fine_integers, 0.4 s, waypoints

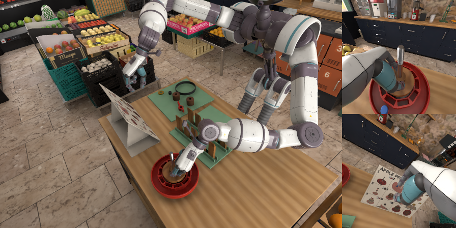R 842 -147 1202, 0 0 -100, 99 -12 0, 16, tips 21 32 153, 23 83 155, 9 54 93. L 895 223 961, 32 -41 -85, -79 -61 0, 23, tips 22 -26 153, 23 -84 154, 9 -56 79. Base. Camera 1136 698 1806, -36 -64 -68, -82 56 -10
84203,-14744,120227,23495,20807,32,1600,2141,3235,15307,2272,8329,15474,899,5420,9258,89461,22328,96134,25248,-12403,7056,2327,2163,-2645,15290,2267,-8394,15440,884,-5630,7894,0,0,0

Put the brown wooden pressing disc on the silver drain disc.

84199,-14620,120220,23496,20807,27,1545,2158,3229,15304,2317,8302,15475,896,5449,9249,89460,22428,95236,25164,-12475,7036,725,2408,-4350,15002,2508,-6960,15066,886,-5638,7895,-30,-20,0
